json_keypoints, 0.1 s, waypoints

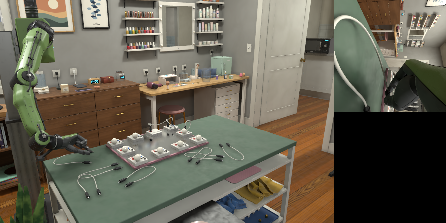R 165 -564 883, 76 -33 -56, 47 87 14, 1, tips 14 36 124, 16 59 125, 6 45 65, -10 42 58. Base. Camera -33 -1739 1415, 45 85 -29, 88 -47 -2
{"arm": {"points": [73.0, -525.0, 949.6, 159.7, -573.1, 881.2, 169.4, -555.1, 884.1], "thumb": [13.7, 36.2, 123.8], "index": [15.9, 59.1, 125.1], "middle": [6.2, 44.5, 65.4], "ring": [-9.7, 41.7, 58.4]}, "base": [0.0, 0.0, 0.000]}

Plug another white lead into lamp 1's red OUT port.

{"arm": {"points": [73.9, -522.6, 953.0, 159.8, -571.8, 884.5, 169.5, -554.5, 887.2], "thumb": [14.3, 39.7, 122.5], "index": [16.9, 54.0, 123.7], "middle": [6.1, 44.7, 64.3], "ring": [-9.8, 42.5, 57.0]}}
